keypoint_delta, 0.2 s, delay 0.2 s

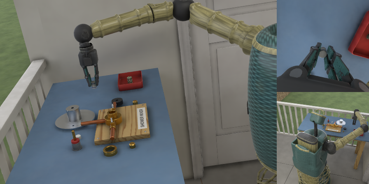R -308 623 1652, -1 100 0, 100 1 2, 21. Base. Camera 702, -6 39 92, 99 15 0

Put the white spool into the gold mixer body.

R530481406523499499481499498 B500500500
